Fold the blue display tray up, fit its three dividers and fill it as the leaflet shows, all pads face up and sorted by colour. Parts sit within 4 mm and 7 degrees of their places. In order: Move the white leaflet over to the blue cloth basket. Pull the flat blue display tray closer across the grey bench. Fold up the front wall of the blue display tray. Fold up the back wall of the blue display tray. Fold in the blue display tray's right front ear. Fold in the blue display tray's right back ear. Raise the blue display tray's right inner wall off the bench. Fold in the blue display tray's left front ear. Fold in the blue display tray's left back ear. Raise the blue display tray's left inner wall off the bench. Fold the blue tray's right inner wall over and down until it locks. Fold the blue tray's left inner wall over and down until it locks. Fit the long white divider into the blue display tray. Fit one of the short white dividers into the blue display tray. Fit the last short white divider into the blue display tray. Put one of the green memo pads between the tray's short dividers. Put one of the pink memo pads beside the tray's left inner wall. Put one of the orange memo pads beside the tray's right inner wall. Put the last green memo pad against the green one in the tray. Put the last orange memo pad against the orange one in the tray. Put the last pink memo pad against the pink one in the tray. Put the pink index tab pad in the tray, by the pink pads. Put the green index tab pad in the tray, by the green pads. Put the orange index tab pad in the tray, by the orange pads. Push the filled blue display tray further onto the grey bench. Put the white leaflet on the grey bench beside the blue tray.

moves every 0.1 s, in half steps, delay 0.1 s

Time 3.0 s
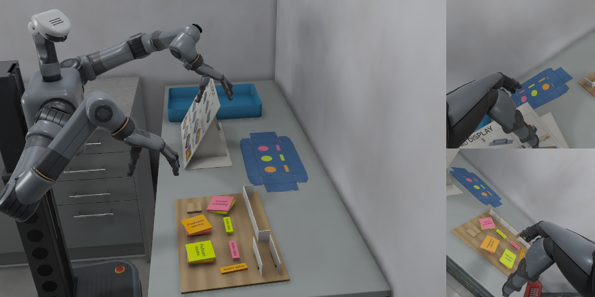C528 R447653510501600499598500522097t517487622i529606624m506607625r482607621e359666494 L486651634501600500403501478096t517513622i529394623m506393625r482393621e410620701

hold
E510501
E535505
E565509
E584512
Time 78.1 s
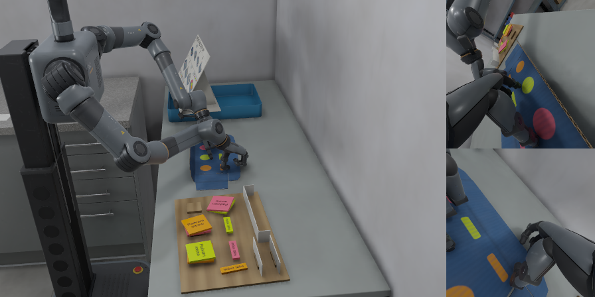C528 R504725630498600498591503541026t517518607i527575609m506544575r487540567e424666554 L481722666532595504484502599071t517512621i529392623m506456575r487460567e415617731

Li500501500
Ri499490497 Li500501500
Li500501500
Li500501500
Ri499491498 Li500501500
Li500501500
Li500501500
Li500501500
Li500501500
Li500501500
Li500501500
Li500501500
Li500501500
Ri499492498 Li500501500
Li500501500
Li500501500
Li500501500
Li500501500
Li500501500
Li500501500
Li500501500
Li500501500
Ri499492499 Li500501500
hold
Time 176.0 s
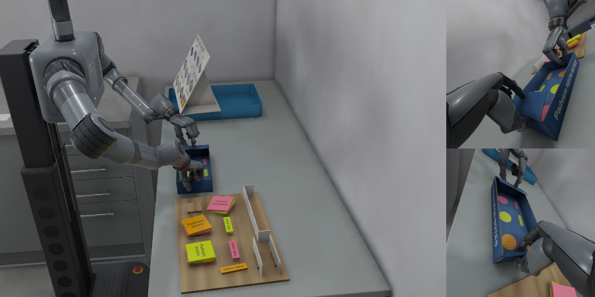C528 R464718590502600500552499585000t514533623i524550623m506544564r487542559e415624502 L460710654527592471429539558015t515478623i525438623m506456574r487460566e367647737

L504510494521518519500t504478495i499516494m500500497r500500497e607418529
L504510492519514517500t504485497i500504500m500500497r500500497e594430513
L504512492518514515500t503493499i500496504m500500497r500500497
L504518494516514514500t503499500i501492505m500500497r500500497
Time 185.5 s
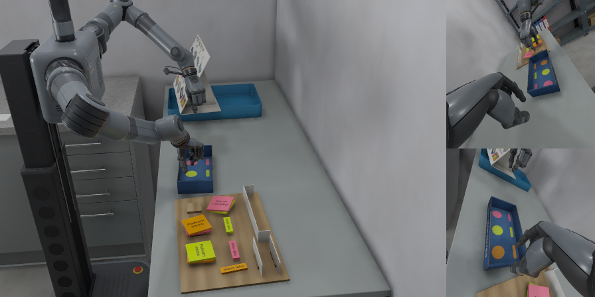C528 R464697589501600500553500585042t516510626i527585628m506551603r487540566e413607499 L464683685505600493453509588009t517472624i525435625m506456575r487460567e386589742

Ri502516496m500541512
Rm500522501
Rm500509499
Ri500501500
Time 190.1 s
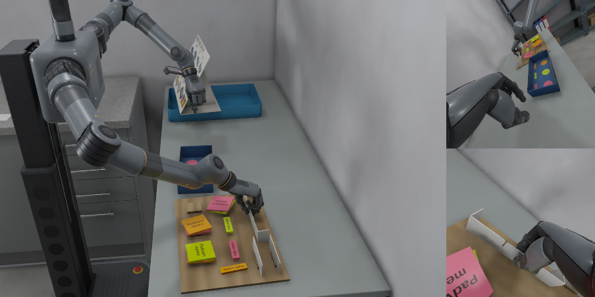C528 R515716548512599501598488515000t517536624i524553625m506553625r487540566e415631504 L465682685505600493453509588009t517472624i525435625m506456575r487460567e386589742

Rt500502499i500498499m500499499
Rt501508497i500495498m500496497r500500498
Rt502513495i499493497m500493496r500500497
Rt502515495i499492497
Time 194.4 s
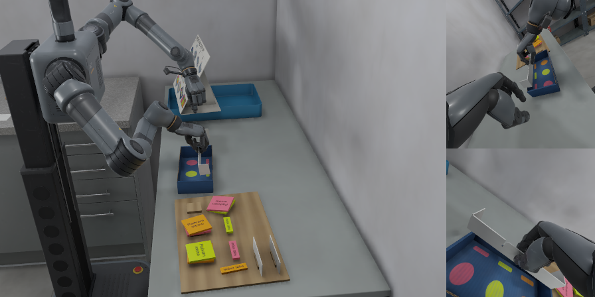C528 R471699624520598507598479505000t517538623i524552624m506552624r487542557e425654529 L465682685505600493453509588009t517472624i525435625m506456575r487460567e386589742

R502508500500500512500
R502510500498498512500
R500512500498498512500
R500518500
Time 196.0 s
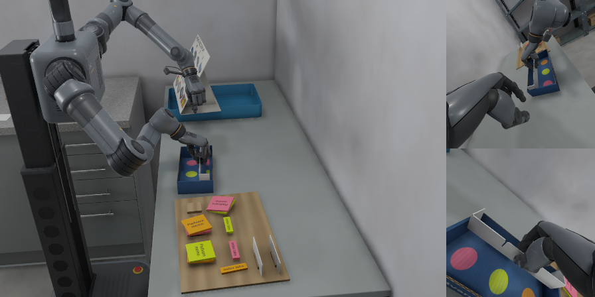C528 R471711622511599499599489507000t517538623i524552624m506552624r487542557e425656531 L465683685505600493453509588009t517472624i525435625m506456575r487460567e386589742

R502526500
R502516502
Rt501514495i499492497m500495498r500501499
hold
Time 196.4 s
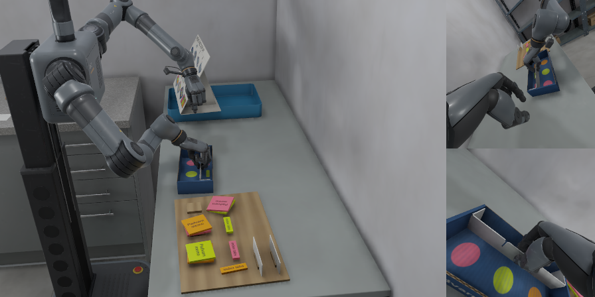C528 R472716622511599499599489507000t517538623i524552624m506552624r487542557e424657532 L465682685505600493453509588009t517472624i525435625m506456575r487460567e386589742

hold
R504502498500500502500
R508504498
R506506498
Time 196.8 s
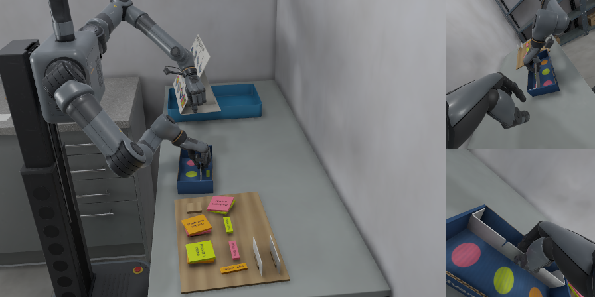C528 R472716622510599499599490507000t516538623i524552625m506552624r486543556e425657532 L464682685505600493453509588009t517472624i525435625m506456575r487460567e386589742

R502506500
hold
hold
hold
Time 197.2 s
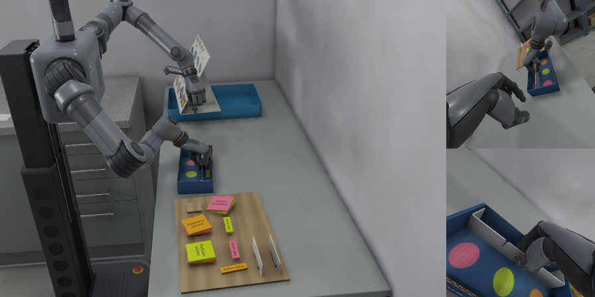C528 R473717622510599499599490507000t516538623i524552625m506552624r486543556e424657532 L464682685505600493453509588009t517472624i525435625m506456575r487460567e386589742

Rt501507498i500496499m500497499
Rt500501500i500499500m500499500
Rt500499500i500501500m500501500
Rt500499500i500502500m500502500
Rt500498500i500503500m500503500
Rt500497500i500503500m500503500
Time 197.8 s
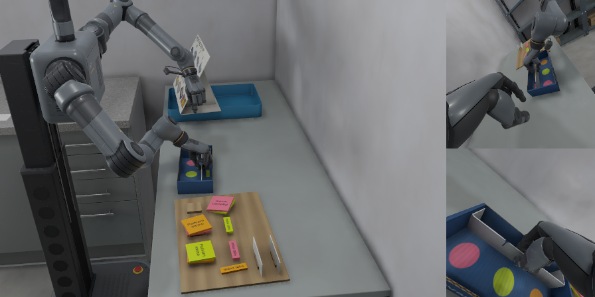C528 R473717622510599499599490507002t516536623i524554625m506554625r486543556e424657532 L464682685505600493453509588009t517472624i525435625m506456575r487460567e386589742

Rt500493500i501509500m500508500r500499504
Rt500495500r500497506
Rt500498500m500506500r500498507
Rr500499506
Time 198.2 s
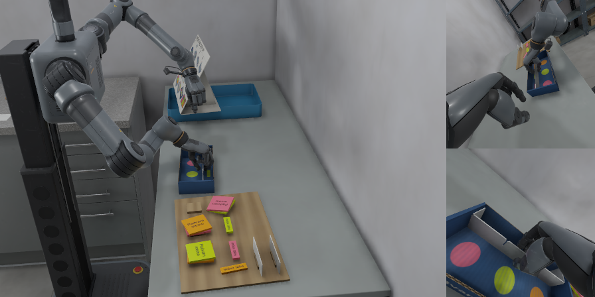C528 R473717622510599499599490507015t516531623i525562625m506561625r487541561e424657532 L464682685505600493453509588009t517472624i525435625m506456575r487460567e386589742

Rr500500504
Rr500500503
hold
Rt500499500
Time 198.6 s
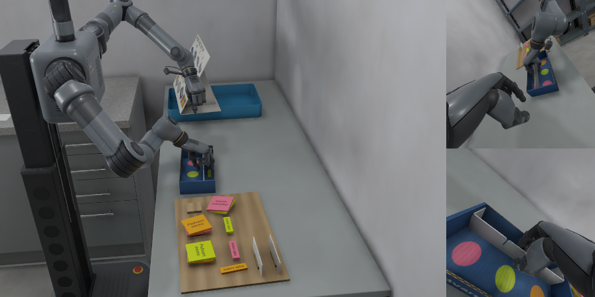C528 R473717622510599499599490507016t516531623i525563625m506563625r487540566e424657532 L464682685505600493453509588009t517472624i525435625m506456575r487460567e386589742

hold
R500494500t500494500i500505500m500505500
R500482500
R500464498
R500446498e514480492
R507440482
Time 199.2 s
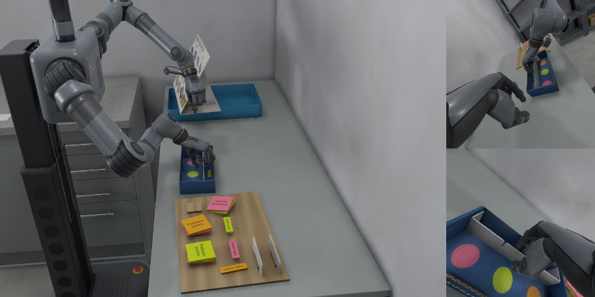C528 R473711622510599499599490507026t516526623i525568625m506568625r487540567e426655531 L465682685505600493453509588009t517472624i525435625m506456575r487460567e386589742

R519446451
R528462423
R535480403500498500500e474446423
R537490395e468438423
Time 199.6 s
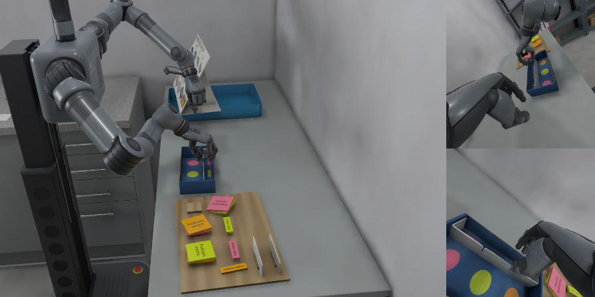C528 R478701609511599499599489507027t516525623i525568625m506568625r487540567e423645518 L465683685505600493453509588009t517472624i525435625m506456575r487460567e386589742

R537494393500498500500e462440431
R537496395500498500500e458440437
R539498395500498498500e460440447
R539500395500498498500
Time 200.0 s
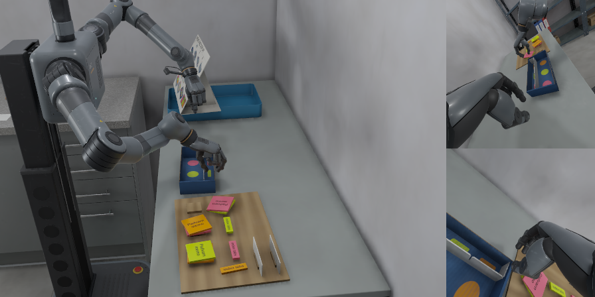C528 R486700586511599499599489509027t516525623i525568625m506568625r487540567e414632504 L465682685505600493453509588009t517472624i525435625m506456575r487460567e386589742

R539500395500498500500
R539498393500498500500
R539498393
R537500395500498498500
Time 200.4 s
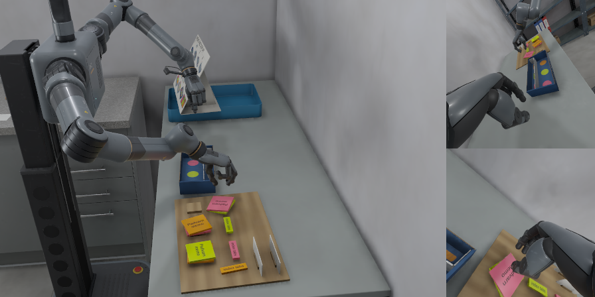C528 R494700562511599499599489511027t516525623i525568625m506568625r487540567e407621497 L465682685505600493453509588009t517472624i525435625m506456575r487460567e385589742

R537500395e484460488
R537500395500498500500
R539498395
R539500397500498500500
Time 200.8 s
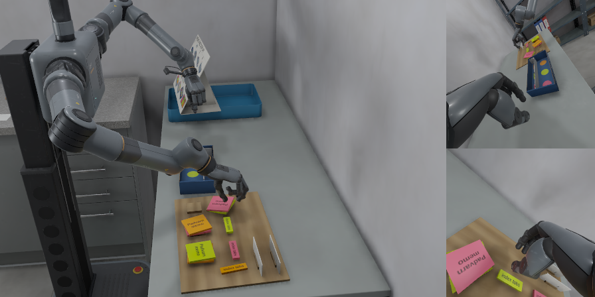C528 R503700539512599499599489513027t516525623i525568625m506568625r487540567e404614495 L464682685505600493453509588009t517472624i525435625m506456575r487460567e386589742

R537504399500498498500
R535506405
R531512411
R529516417500498500500
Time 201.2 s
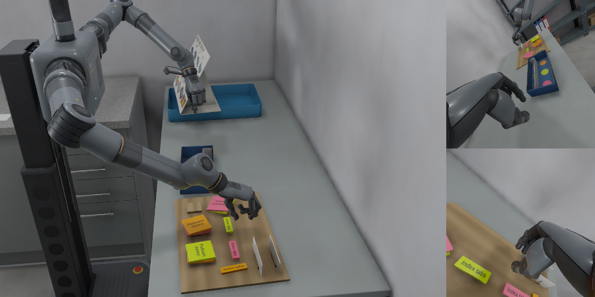C528 R511701517512599500598488514027t516525623i525568625m506568625r487540567e406612496 L464682685505600493453509588009t517472624i525435625m506456575r487460567e386589742

R530518419
R528514429
R520508449
R511504468
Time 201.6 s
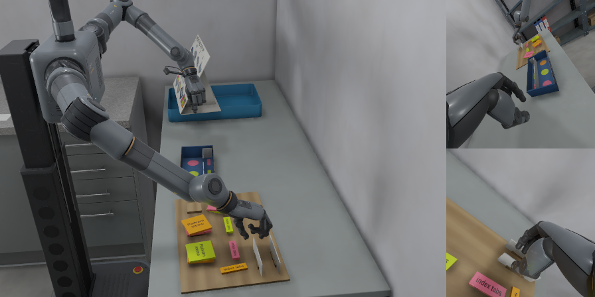C528 R517705501512599501598488515027t516525623i525568625m506568625r487540567e416607501 L465682685505600493453509588009t517472624i525435625m506456575r487460567e386589742

R504500484
R498500494500500500500
hold
hold
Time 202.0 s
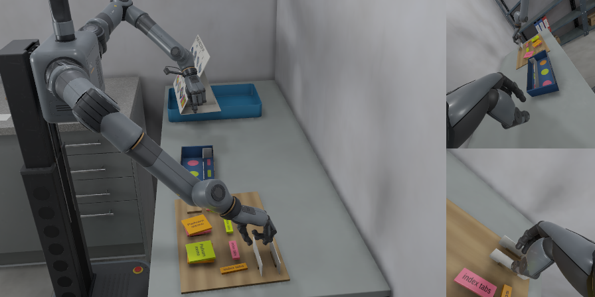C528 R518705498512599501598488516027t516525623i525568625m506568625r487540567e418606502 L464682685505600493453509588009t517472624i525435625m506456575r487460567e386589742

R500520502
R500538504
R500538502
R502530500
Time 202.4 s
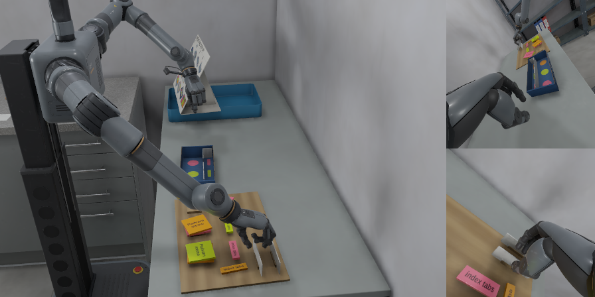C528 R518710499512599500598488516027t516525623i525568625m506568625r487540567e419611503 L465683685505600493453509588009t517472624i525435625m506456575r487460567e386589742

R500526498
R500524500
R500514500
R500504500
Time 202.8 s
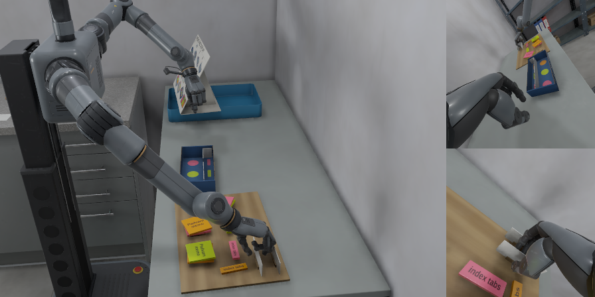C528 R518716499512599500598488515027t516525623i525568625m506568625r487540567e420616503 L464682685505600493453509588009t517472624i525435625m506456575r487460567e386589742

hold
hold
Rt500505500i499493499m500495499
Rm500495499
Rt500505500m500495500
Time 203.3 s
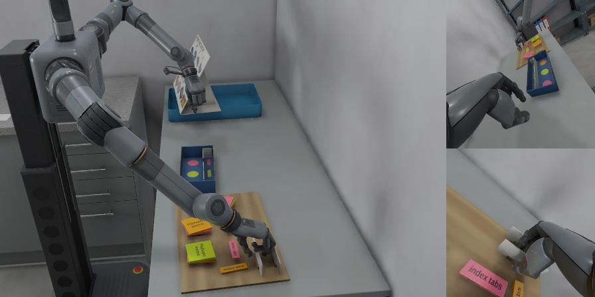C528 R518716499512599500598488515019t516529623i525563624m506564624r487540567e419616503 L465682685505600493453509588009t517472624i525435625m506456575r487460567e386589742

Rt500504500i500496500m500496500
Rt500504500i500496500m500496500
Rt500504500i500496500m500495500
Rt500504500i500496500m500496500
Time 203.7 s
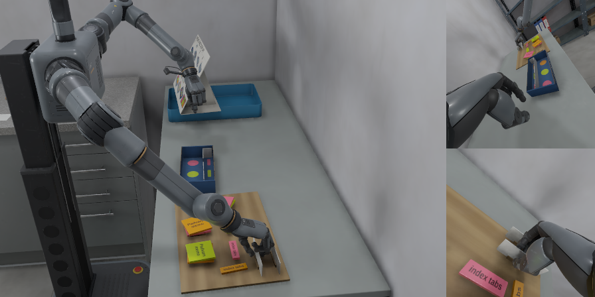C528 R518716499512599500598488515009t517533623i525558624m506559624r487540567e419616503 L465682685505600493453509588009t517472624i525435625m506456575r487460567e386589742

Rt500504500i500496500m500496500
Rt500504500i500496500m500495500
Rt500504500i500495500
Rt500504500m500496500
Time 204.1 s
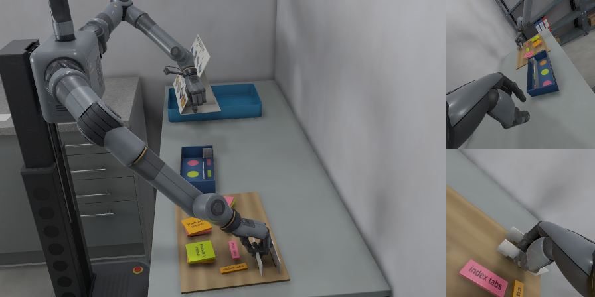C528 R518716499512599500598488515000t516537624i524554625m506554625r487540567e419616503 L465682685505600493453509588009t517472624i525435625m506456575r487460567e386589742

Rt501503499i500499499m500499499
Rt501509497i500497498m500497498r500500498
Rt502514494i500494497m500494496r500500497
Rt502515494
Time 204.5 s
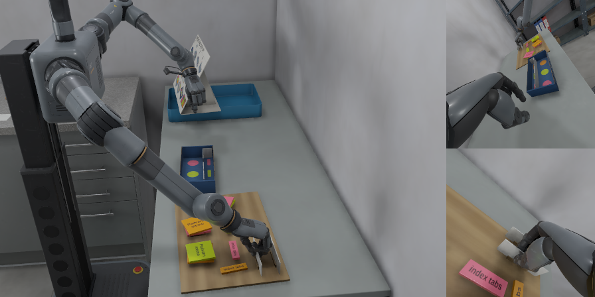C528 R518716499512599500598488515000t517539623i524554624m506553624r487541565e419616503 L465682685505600493453509588009t517472624i525435625m506456575r487460567e386589742

Rt502514495i499492497m500493497r500500497
Rr500500497
hold
Rr500500497
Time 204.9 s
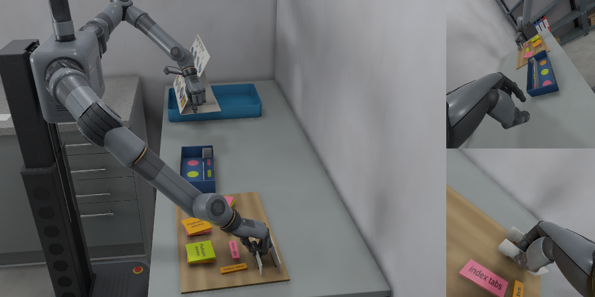C528 R518716499512599500598488515000t517539623i524553624m506553624r487541561e419616503 L465682685505600493453509588009t517472624i525435625m506456575r487460567e386589742

R500490500
R500476500
R498456504500498502500r500501498
R492440514500496502500
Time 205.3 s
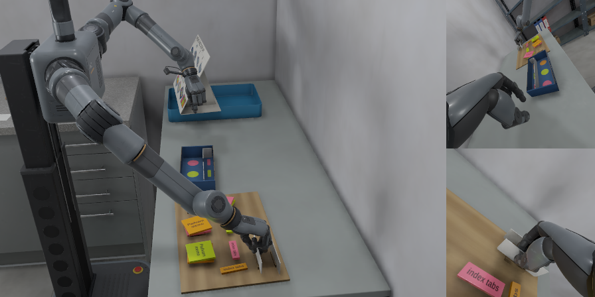C528 R518711499512599501598488516000t517539623i524553624m506553624r487541559e419611503 L465682685505600493453509588009t517472624i525435625m506456575r487460567e386589742

R483440537500486500500
R466460569500474502500r500501498
R457476591500466502500
R453484597500464502500
